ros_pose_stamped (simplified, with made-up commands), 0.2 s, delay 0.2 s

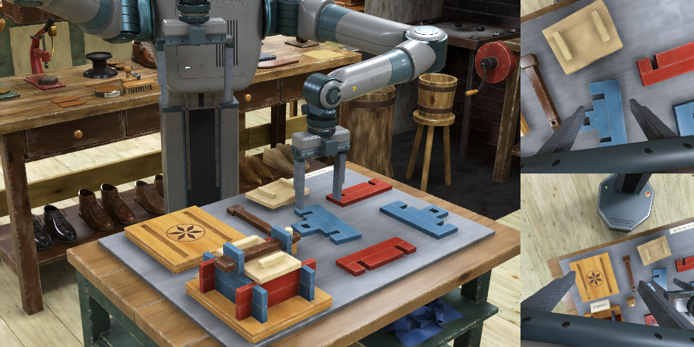R 512 -104 311, 0 0 -100, 0 100 0, 128. L 571 168 65, 0 0 -100, -24 97 0, 92. Base. Camera 1963 -328 740, -89 23 -38, 24 97 1
right_pose: {position: {x: 0.5120, y: -0.1036, z: 0.3113}, orientation: {x: 0.000, y: -1.000, z: 0.001, w: 0.001}}
right_gripper: {position: 0.1280}
left_pose: {position: {x: 0.5714, y: 0.1677, z: 0.0646}, orientation: {x: -0.121, y: 0.993, z: 0.001, w: 0.001}}
left_gripper: {position: 0.0917}
base: {forward: 0.0000, left: 0.0000, turn_left: 0.000}

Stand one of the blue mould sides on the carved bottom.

right_pose: {position: {x: 0.5120, y: -0.1035, z: 0.3111}, orientation: {x: 0.000, y: -1.000, z: 0.001, w: 0.001}}
left_pose: {position: {x: 0.5702, y: 0.1680, z: 0.0577}, orientation: {x: -0.122, y: 0.993, z: 0.001, w: 0.002}}
base: {forward: 0.0002, left: 0.0001, turn_left: 0.000}
